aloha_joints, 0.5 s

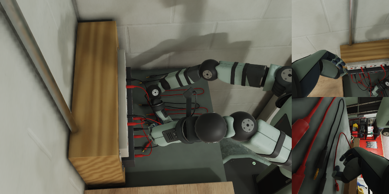R joints 80 28 29 40 -45 -74 -139, 538 -203 16, 31 49 -82, -81 59 5, 10, tips 14 24 90, 14 55 91, 5 37 62, -8 34 56. L joints 154 -1 33 49 30 -63 29, 585 25 587, 4 -61 -79, -92 -33 20, 9, tips 13 -29 105, 18 -50 105, 3 -50 105, -10 -51 102. Torso joints 751. Base. Camera 639 380 1363, -2 -50 -87, -100 6 -1
[2.684, -0.017, 0.583, 0.858, 0.525, -1.091, 0.507, 0.11, 0.013, -0.029, 0.105, 0.018, -0.050, 0.105, 0.003, -0.050, 0.105, -0.010, -0.051, 0.102, 1.405, 0.480, 0.509, 0.697, -0.786, -1.283, -2.424, 0.12, 0.014, 0.024, 0.090, 0.014, 0.055, 0.091, 0.005, 0.037, 0.062, -0.008, 0.034, 0.056, 0.751, 0.000, 0.000, 0.000]

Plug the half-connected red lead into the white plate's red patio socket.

[2.685, -0.015, 0.583, 0.860, 0.525, -1.090, 0.507, 0.11, 0.013, -0.028, 0.105, 0.018, -0.051, 0.106, 0.004, -0.050, 0.105, -0.010, -0.051, 0.102, 1.525, 0.464, 0.324, 0.883, -0.838, -1.038, -2.326, 0.03, 0.014, 0.029, 0.090, 0.014, 0.050, 0.091, 0.005, 0.037, 0.062, -0.008, 0.034, 0.056, 0.751, 0.000, 0.000, 0.000]
